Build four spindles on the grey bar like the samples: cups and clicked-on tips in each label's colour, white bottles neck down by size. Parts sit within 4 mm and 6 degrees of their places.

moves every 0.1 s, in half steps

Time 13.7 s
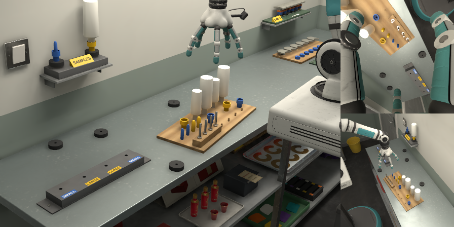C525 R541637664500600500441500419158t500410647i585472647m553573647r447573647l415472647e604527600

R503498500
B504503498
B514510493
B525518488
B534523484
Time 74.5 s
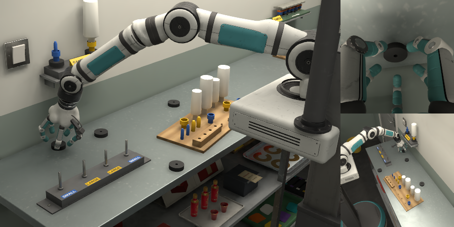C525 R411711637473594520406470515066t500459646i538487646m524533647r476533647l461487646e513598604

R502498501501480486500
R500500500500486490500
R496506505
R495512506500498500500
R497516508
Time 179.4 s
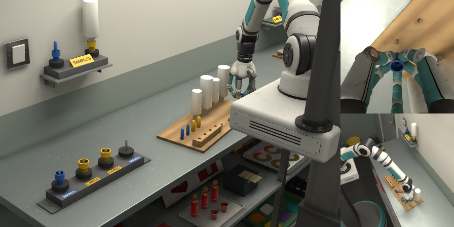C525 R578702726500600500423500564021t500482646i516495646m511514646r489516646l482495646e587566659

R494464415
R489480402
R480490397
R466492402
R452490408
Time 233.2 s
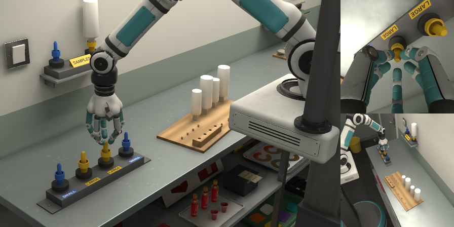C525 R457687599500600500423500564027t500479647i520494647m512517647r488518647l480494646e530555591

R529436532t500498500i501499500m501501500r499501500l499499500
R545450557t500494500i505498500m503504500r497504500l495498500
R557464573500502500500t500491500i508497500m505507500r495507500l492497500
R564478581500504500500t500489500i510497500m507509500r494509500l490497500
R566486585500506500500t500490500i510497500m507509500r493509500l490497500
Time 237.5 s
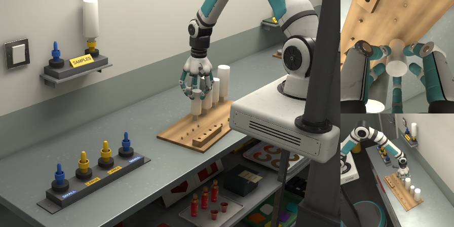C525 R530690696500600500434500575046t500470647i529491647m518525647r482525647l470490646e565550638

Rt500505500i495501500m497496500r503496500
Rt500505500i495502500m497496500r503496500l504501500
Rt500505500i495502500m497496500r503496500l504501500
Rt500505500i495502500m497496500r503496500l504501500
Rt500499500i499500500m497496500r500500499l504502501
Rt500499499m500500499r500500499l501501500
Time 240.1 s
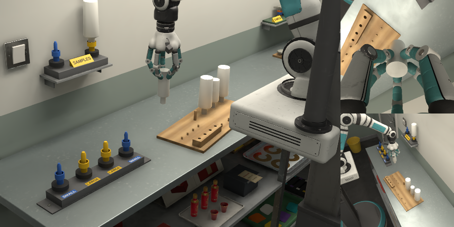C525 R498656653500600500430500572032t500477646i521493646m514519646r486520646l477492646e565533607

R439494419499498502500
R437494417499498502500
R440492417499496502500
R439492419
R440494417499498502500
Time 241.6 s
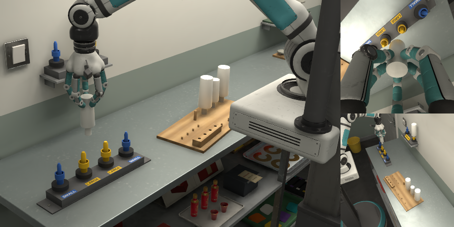C525 R443652584500600500425500566032t500478646i521493646m514519646r486521646l476493646e537548584

R440492417
R444502425500498500500
R451516435500498500500r514479486l518508490
R467532455499498502500
R484546475
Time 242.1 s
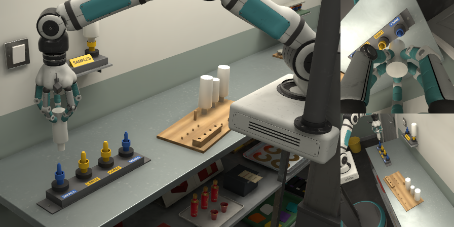C525 R428656565501600501423500564032t500478646i521493646m514519646r486521646l476493646e525562575

R496540489
R502520497
R503504500
hold
hold
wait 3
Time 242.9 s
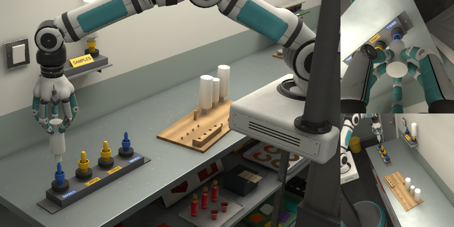C525 R427662563500600500423500564032t500478646i521493646m514519646r486521646l476493646e523565575

R506496502
hold
hold
hold
R504500501
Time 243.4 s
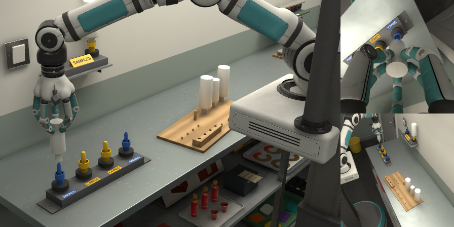C525 R428662564500600500423500564032t500478646i521493646m514519646r486521646l476493646e524565575

R504504498i479509488r514478486l518508491
R504508498
R503508500
R504508501
R504508501
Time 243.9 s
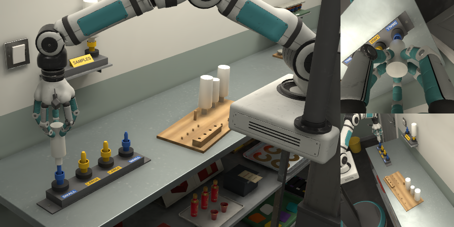C525 R428665563500600500423500564032t500478646i521493646m514519646r485520646l476493646e523565575

R503508500
R503506500
R503508500
R504508501
R504508501
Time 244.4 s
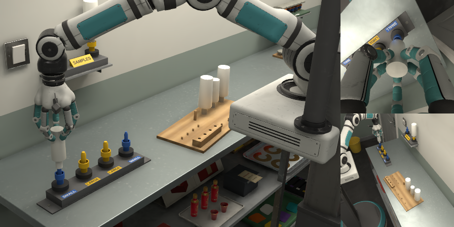C525 R428668563500600500423500564032t500478646i521493646m514519646r485520646l476493646e522567575

R503508500
R503508500
R503508500
R503508500
R503508500
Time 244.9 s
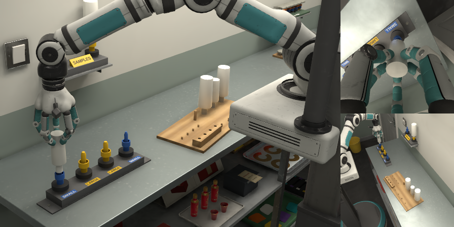C525 R428671563500600500423500564032t500478646i521493646m514519646r485520646l476493646e522568574

R503508500
R504508501
R504508501
R504508501
R503508500t500513494i483508491m490485492r511481489l514506493
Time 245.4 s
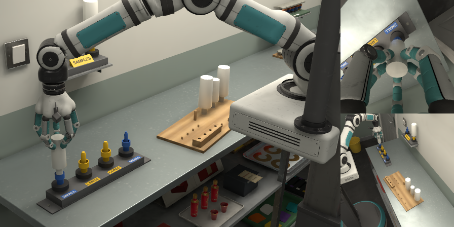C525 R428674563500600500423500564032t500478646i521493646m514519646r485520646l476493646e521569574

R503506500t500505498i493503497m496494497r505493497l506503498
R503504500t500499500i500499500m500500499r500500501l499500500
Rm500500499r500501500
Rt500499499i501500499m500500499r500500499
Rm501500500r500500499l499500499
Rt500498500i502500500m501502500r499502500l498499500
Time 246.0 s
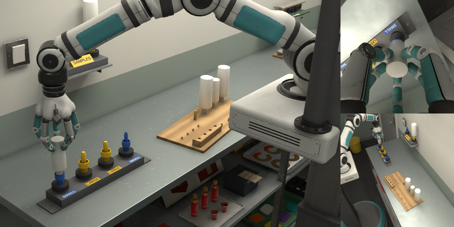C525 R428675563500600500423500564036t500475646i524493646m515521646r484522647l474492646e520570574

Rt500493500i508498500m504505500r496505500l493498500
Rt500493500i508497500m504505500r495506499
Rt500495500i505498500r497503500l497499500
Rr499500500
R504494501
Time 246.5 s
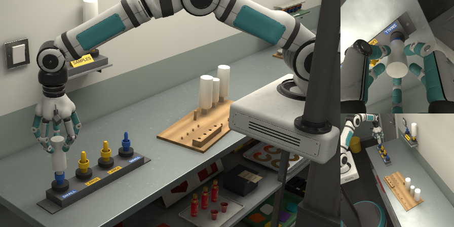C525 R428675563500600500423500564049t500468646i531490647m519526646r480527646l469490646e520570574

R504474501r501499500
R504448501
R513436512
R524436528t500497500i502499500m501501500r499502500l498499500
R541450551t500494500i506498500m503504500r497505500l494498500
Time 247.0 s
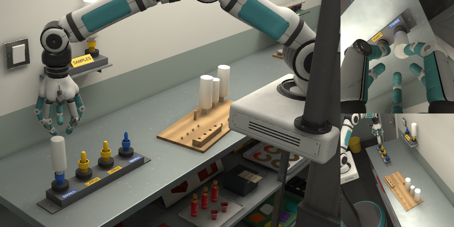C525 R431661567500600500423500564051t500467646i531490647m520527646r481527646l469490646e525562576

R557466573t500491500i509497500m505507500r495507500l491497500
R566482585r495506500
R569492587
R569498587
R568500586
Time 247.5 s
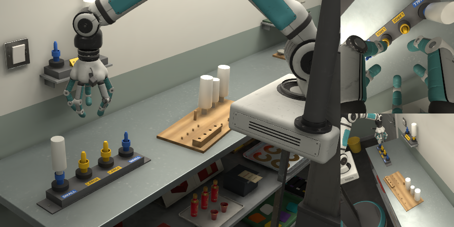C525 R449659591500600500423500564067t500459646i540487647m524533646r476533646l460487646e537547586

R569500585
R568500586
R569500587
R569500587
R568498586
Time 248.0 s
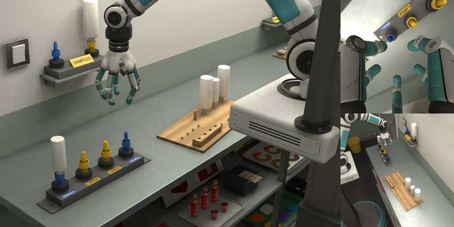C525 R467659615500600500423500564067t500459646i540487647m524533646r475534646l460487646e548539595

R568498586
R568500586
R568500586
R569500585
R568500586
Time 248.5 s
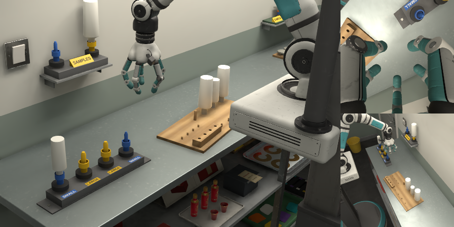C525 R485660639500600500423500564067t500459646i540487647m524533646r475534646l460487646e558535603

R569500587
R569500587
R569500585
R568500586
R568500586
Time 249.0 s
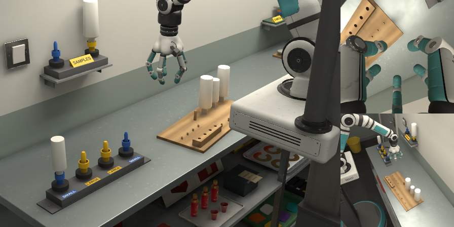C525 R504660663500600500423500564067t500459646i540487647m524533646r475534646l460487646e565534611

R568500586
R568500586
R568500586
R568502586
R568502586
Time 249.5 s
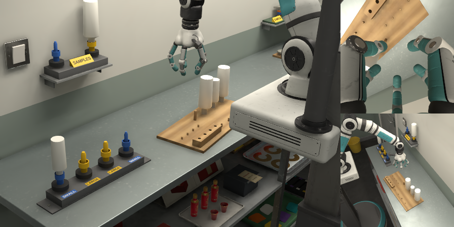C525 R522661687500600500423500564067t500459646i540487647m524533646r475534646l460487646e570536621

R568502586
R569504585
R564516581
R559530575
R543542553
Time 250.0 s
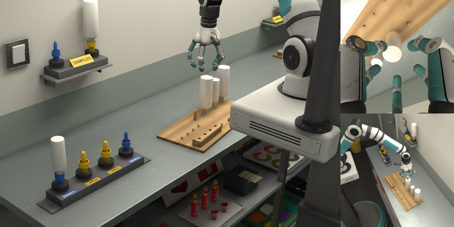C525 R539666710500600500423500564067t500459646i540487647m524533646r475534646l460487646e574543634

R524548528
R508534509
R503514500
R502502497
hold
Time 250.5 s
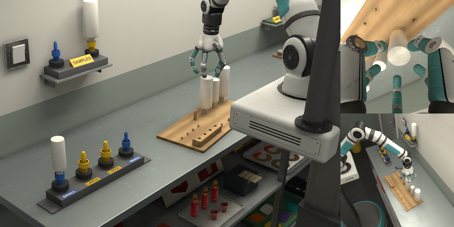C525 R541673712500600500423500564067t500459646i540487647m524533646r475534646l460487646e574547639

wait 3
R500498497
R498498496
hold
hold
R501500498
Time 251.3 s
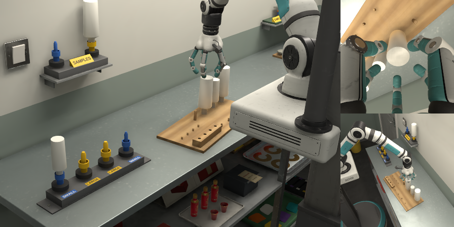C525 R541673712500600500423500564067t500459646i540487647m524533646r475534646l460487646e574547639

hold
R501500498
R501510498
R501524498
R500532497
